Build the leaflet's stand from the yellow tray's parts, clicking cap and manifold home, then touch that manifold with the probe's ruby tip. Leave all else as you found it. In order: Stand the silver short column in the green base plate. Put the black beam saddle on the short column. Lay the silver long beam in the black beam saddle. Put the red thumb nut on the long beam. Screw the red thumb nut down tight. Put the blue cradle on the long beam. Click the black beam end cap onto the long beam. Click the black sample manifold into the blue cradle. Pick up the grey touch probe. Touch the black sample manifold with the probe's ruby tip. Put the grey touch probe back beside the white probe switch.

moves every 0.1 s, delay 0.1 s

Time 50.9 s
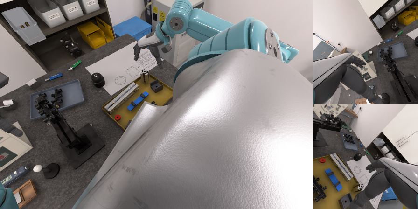C559 R491603370500600500411500545096t515488623i521606624m504606625e579568334 L402582291500600500589500455096t515512623i521394624m504394625e434585229 E437559

hold
R500503500e498509498 L500503500
R500510500e494525495 L500511500e498510500
R500518500e491537493 L499519500e502520502
R500522500e491540493 L499522500e506525505
R500521500e491537495 L500520501e508524507
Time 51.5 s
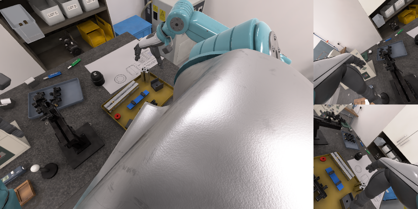C559 R492603369500600500411500545096t515488623i521606624m504606625e578572332 L402582290500600500589500455096t515512623i521394624m504394625e435584229 E437559

R500515500e492528496 L501514500e506518506
Re494516497 Le504508504
hold
hold
hold
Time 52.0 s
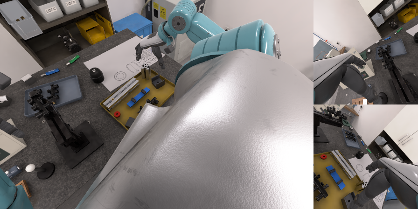C559 R493603369500600500411500545096t515488623i521606624m504606625e575579329 L403581290500600500589500455096t515512623i521394624m504394625e439586231 E437559

hold
E503497
E519482
E543461
E559447
E554451
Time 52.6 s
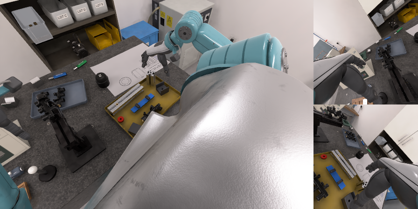C557 R498603368500600500413500549096t515488623i521606624m504606625e579579325 L406582293500600500587500451096t515512623i521394624m504394625e438587233 E439556

hold
hold
hold
hold
hold
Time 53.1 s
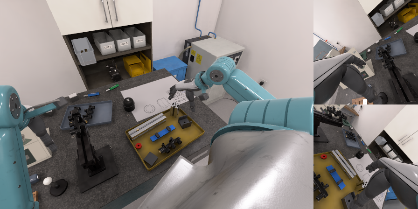C545 R526606363500600500425500567096t515488623i521606624m504606625e596582304 L420585309500600500575500433096t515512623i521394624m504394625e439590244 E452545

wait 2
R500506510500498500500t500505501i500495501m500495500 L488503496e485501493
R499514521500496500500t500510501i500490501m500489500 L473507490e469502484
R497523530500494500500t500511501i500488501m500488500 L459514483e455503472
R497529536500492500500t500512500i500488500m500488500 L453519477e448503461
R499532539500491500500t500512500i500489500m500488500 L455525468500500499500e448503449
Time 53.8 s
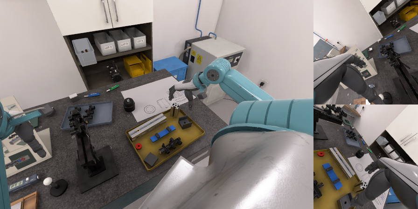C545 R526612370500600500422500563085t515497624i521596626m504597625e595582308 L410588305500600500574500433096t515512623i521394624m504394625e428591237 E452545

R499530538501490500500t500512500i500490500m500488500 L460529462e453502440
R500523530501491501500t500512500i500493500m500496500 L470532456499500499500e468506437
R500515520501493501500t500502500i500499500m500499500 L479534451499500498500e486512439
R500508510t500505500i500496500m500497500 L489535449499500498500
Rt501518498i500487499m500491499 L496536448498500498500
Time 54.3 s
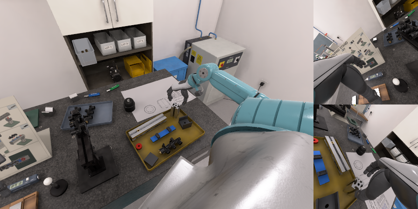C545 R526625386500600499414500550057t515512624i521583626m504585625e589579319 L393602287501600499574499433096t515512623i521394624m504394625e408594207 E452545

Rt500503500i500498500m500499500 L502537448
R500500500t500495500i500503500m500501500 L507537449498500498500
L512536450498500498500
Rt500493500 L515535450498500498500e523501443
L517535451497500498500e526497445
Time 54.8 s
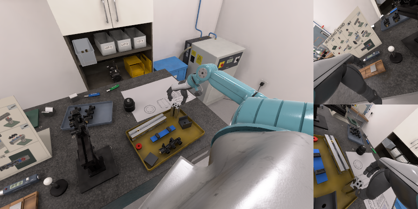C545 R526626388500600500413499549053t515514624i521581626m504582625e589579320 L394623257504600497574494433096t515512623i521394624m504394625e415600174 E452545

L519536452497500497500
L521536453497500497500
L523536453497499497500
L525536454497499497500
L526536455497500497500
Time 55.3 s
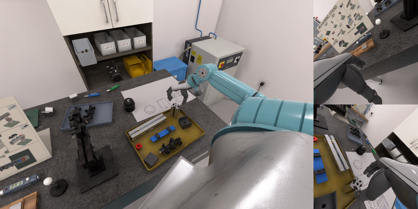C545 R526626388500600500413499549056t515511624i521582625m504583625e589579320 L403640234508599492574489433096t515512623i521394624m504394625e428594146 E452545

L527536456497500497500
L527537457497500496500
L528538457496500496500
L528538458496500496500
L529539460496500496500
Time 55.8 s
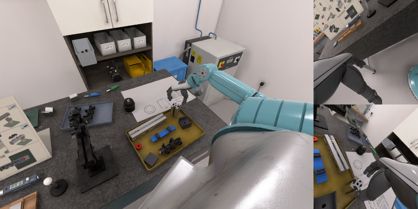C545 R526626388500600500413499549056t515511624i521582625m504583625e589579320 L419662208515598487573480435096t515512623i521394624m504394625e440583131 E452545

L529540461496500496500e518495493
L529541462496500496500
L529543464496500495500
L528545466496500495500
L527546468495500495500
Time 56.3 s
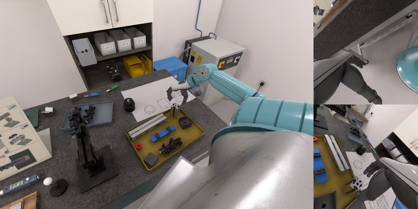C545 R526626388500600500413500549056t515511624i521582625m504583625e589579320 L434683187523595480571470436096t515512623i521394624m504394625e451582127 E452545

L525549470495500495500
L522551473495500495500
L518552479495500495500
L514551485496500495500
L508542491497500496500
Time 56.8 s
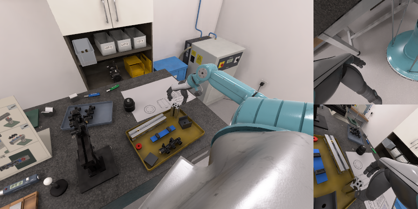C545 R525626388500600500413500549056t515511624i521582625m504583625e589579320 L447710172531591472567458439096t515512623i521394624m504394625e457593136 E452545

L503529495497500498500
L501515498
hold
hold
hold
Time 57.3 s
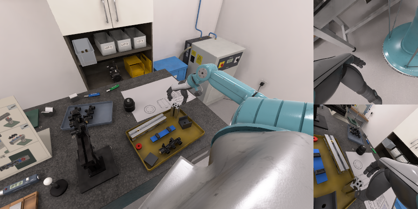C545 R526626388500600500413500549056t515511624i521582625m504583625e589579320 L450723170535588469566453441096t515512623i521394624m504394625e456601146 E452545

R500508500500499499500 L500500499
R500515499
R500519499
R500518500
R500517500
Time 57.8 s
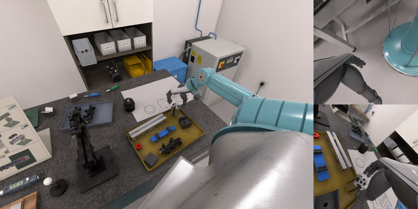C545 R526632388501600500412500548056t515511624i521582625m504583625e588581320 L450723169535588468566453441096t515512623i521394624m504394625e456601146 E452545

R500514500
R500508500
R500503500
hold
Rt500504500i500497500m500497500
Rt500506500i500495500m500495500
hold
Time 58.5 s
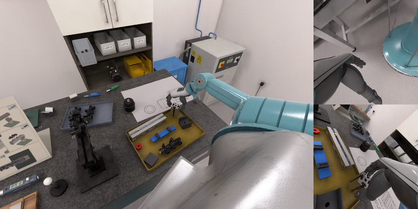C545 R525637388501600500412500548056t515511624i521582625m504582625e587583319 L450723169535588468566453441096t515512623i521394624m504394625e456601146 E452545

Rt500505500i500495500m500495500
Rt500504500i500495500m500495500
Ri500495500m500495500
Rt500503500i500495500m500495500
Rt500504500i500498500m500495500
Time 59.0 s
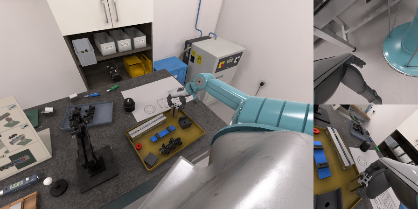C545 R525637388500600500412500548040t515519624i521574626m504574625e587583319 L450723169535588468566453441096t515512623i521394624m504394625e456601146 E452545

Ri500501500m500495500
Rt499500500i500498500m500499500
Rt500505499i500494499m500498499
Rt500511498i500490498m500496498
Rt501515497i500490498m500495498
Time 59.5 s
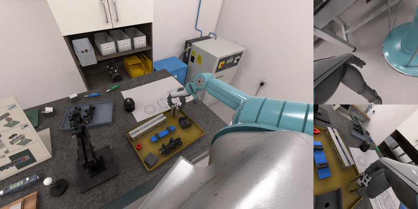C545 R525637388500600500412500548036t515520624i521572626m504572626e587583319 L450723169535588468566453441096t515512623i521394624m504394625e457601146 E452545

hold
Rt501515497i499490498m500494499
hold
hold
R500490500
R500479500
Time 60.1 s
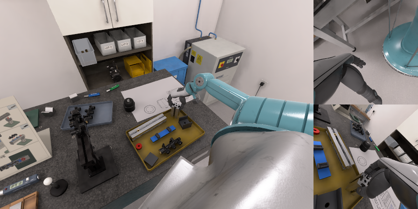C545 R525637388500600500412500548033t515522624i521570625m504570625e587583319 L450723169535588468566453441096t515512623i521394624m504394625e457601146 E452545

R501467500
R504460500
R516458501499499500500
R529460502499498500500
R537463503500498500500
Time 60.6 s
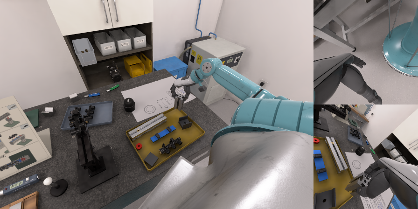C545 R530618388500600500412500547033t515522624i521570625m504570625e591577320 L450723169535588468566453441096t515512623i521394624m504394625e457601146 E452545

R537466503500498500500
R530474502
R522482502
R512491501
hold
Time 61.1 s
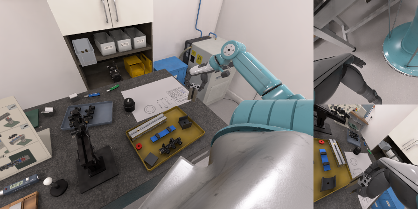C545 R546605389500600500411500545033t515522624i521570625m504570625e595574318 L450723169535588468566453441096t515512623i521394624m504394625e456601146 E452545

hold
hold
B501501502
B506502510
B513504520
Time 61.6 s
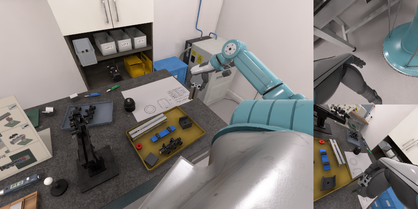C545 R546605389500600500411500545033t515522624i521570625m504570625e595573318 L450723169535588468566453441096t515512623i521394624m504394625e456601146 E452545

B519507531
B525511540
B530513549
B534515557
B538517564
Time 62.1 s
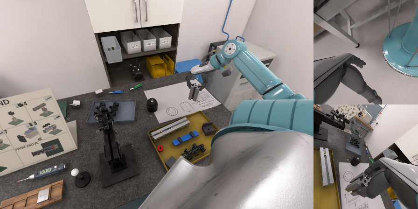C545 R546604389500600500411500545033t515522624i521570625m504570625e598573315 L450723169535588469566453441096t515512623i521394624m504394625e456601147 E452545

B542518569
B544519573
B546520576
B546521578
B546521578
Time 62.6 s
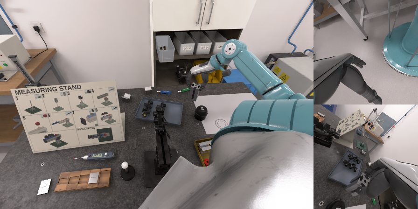C545 R546605389500600500411501545033t515522624i521570625m504570625e600573314 L450723169535588468566453441096t515512623i521394624m504394625e456601146 E452545

B545521576
B544520573
B541518568
B538516562
B533514555
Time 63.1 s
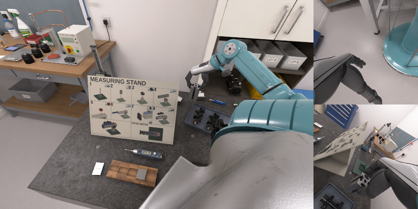C545 R546605389501600500411501545033t515522624i521570625m504570625e599573314 L450723169535588468566453441096t515512623i521394624m504394625e457601146 E452545

B528512548
B523510539
B518507529
B512504519
B505502509
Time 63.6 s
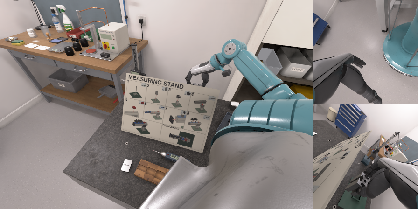C545 R546604389501600500411501545033t515522624i521570625m504570625e597573317 L450723169535588468566453441096t515512623i521394624m504394625e457601146 E452545

hold
hold
hold
hold
hold
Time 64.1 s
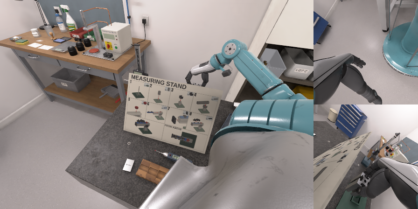C545 R546604389500600500411500545033t515522624i521570625m504570625e595573318 L450723169535588468566453441096t515512623i521394624m504394625e456601146 E452545

hold
R503489503500498500500
R506478509500496500500
R508471522500495500500
R509473534500495499500
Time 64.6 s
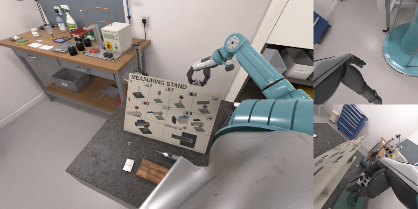C545 R548599392500600500409500542033t515522624i521570625m504570625e594571320 L450723169535588468566453441096t515512623i521394624m504394625e456601146 E452545

R506482542500496499500
R502493543500497500500
R502505532500499500500
R502512518
R501511507
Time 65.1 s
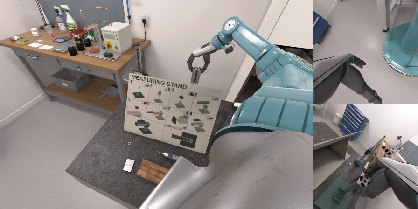C545 R550595411501600499407501537033t515522624i521570625m504570625e588553336 L450723169535588468566453441096t515512623i521394624m504394625e457601146 E452545

hold
R499501500
hold
hold
hold
R500504499
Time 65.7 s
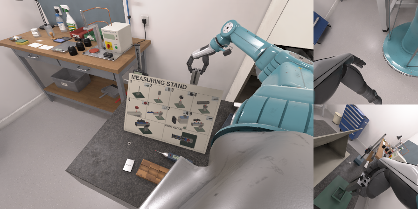C545 R550597412501600499407501537033t515522624i521570625m504570625e587552337 L450723169535588468566453441096t515512623i521394624m504394625e456601146 E452545

R500508499501499500500
R501509499
R501507500e501498500
R500504500e501495501
Re500498501
